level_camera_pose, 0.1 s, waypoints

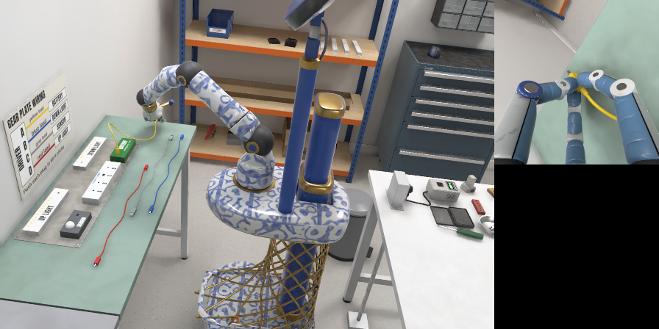R -332 1001 1860, 5 73 68, -5 68 -73, 3, tips 0 -6 143, 11 2 145, -11 2 145. Base. Camera 1895, 5 55 84, 100 -9 0
R417750715505573568495568427003t500500500i500500500m500500500 B500500500

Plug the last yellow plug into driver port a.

R417749715505573568495568427005t500509495i476491484m524491484
